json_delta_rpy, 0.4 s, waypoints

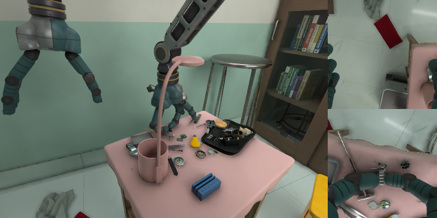R 812 -104 2, 3 -5 -100, 44 -90 5, 9, tips 0 -21 207, 37 155 214, 0 16 210, -37 155 214. L 813 289 220, -2 14 -99, 15 -98 -14, 202, tips 0 119 232, 37 -117 235, 0 -117 234, -37 -117 235. Camera 225 159 444, 82 -33 -46, -37 -93 1

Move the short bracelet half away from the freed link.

{"right": {"position": {"x": -3.3, "y": -4.5, "z": 4.1}, "rotation": {"roll": -0.7, "pitch": -0.2, "yaw": 0.1}, "grip": 0.00, "thumb": {"thumb_x": 0.0, "thumb_y": 3.4, "thumb_z": -1.4}, "index": {"index_x": 0.0, "index_y": -16.8, "index_z": 11.6}, "middle": {"middle_x": 0.0, "middle_y": -6.3, "middle_z": -3.3}, "ring": {"ring_x": 0.0, "ring_y": -14.4, "ring_z": 9.9}}, "left": {"position": {"x": 0.2, "y": 0.0, "z": -0.2}, "rotation": {"roll": 0.1, "pitch": 0.0, "yaw": 0.0}, "thumb": {"thumb_x": 0.0, "thumb_y": 0.1, "thumb_z": -0.1}, "index": {"index_x": 0.0, "index_y": -0.1, "index_z": 0.0}, "middle": {"middle_x": 0.0, "middle_y": -0.4, "middle_z": 0.0}, "ring": {"ring_x": 0.0, "ring_y": 0.9, "ring_z": 0.2}}}
